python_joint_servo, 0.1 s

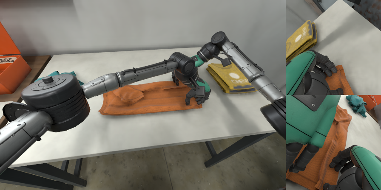R joints 73 35 -44 56 91 -91 -79, 611 -239 20, 1 1 -100, -2 100 1, 35, tips 15 21 125, 21 72 126, 4 72 125, -13 73 122, -28 74 109. L joints 87 -8 -84 63 82 -55 -15, 485 -250 20, 0 1 -100, -13 99 1, 35, tips 15 -22 124, 21 -72 125, 4 -72 125, -13 -72 122, -28 -75 110. Torso joints 180. Base. Head -4 36. Camera 176 -6 422, 67 -6 -74, -7 -100 1
right.servo_j([1.269, 0.603, -0.765, 0.970, 1.592, -1.591, -1.387])
right.gripper.move(0.035)
right.move_thumb(0.015, 0.021, 0.125)
right.move_index(0.021, 0.072, 0.126)
right.move_middle(0.004, 0.072, 0.125)
right.move_ring(-0.013, 0.073, 0.122)
right.move_little(-0.028, 0.074, 0.109)
left.servo_j([1.523, -0.139, -1.467, 1.093, 1.438, -0.957, -0.267])
left.gripper.move(0.035)
left.move_thumb(0.015, -0.022, 0.124)
left.move_index(0.021, -0.072, 0.125)
left.move_middle(0.004, -0.072, 0.125)
left.move_ring(-0.013, -0.072, 0.122)
left.move_little(-0.028, -0.075, 0.110)
torso.move(0.180)
base.move(0.000, 0.000, 0.000)
head.move(-0.068, 0.630)

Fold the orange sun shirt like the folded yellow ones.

right.servo_j([1.267, 0.598, -0.767, 0.958, 1.590, -1.588, -1.396])
left.servo_j([1.519, -0.143, -1.468, 1.084, 1.438, -0.954, -0.274])
left.move_thumb(0.015, -0.021, 0.124)
left.move_ring(-0.013, -0.073, 0.121)
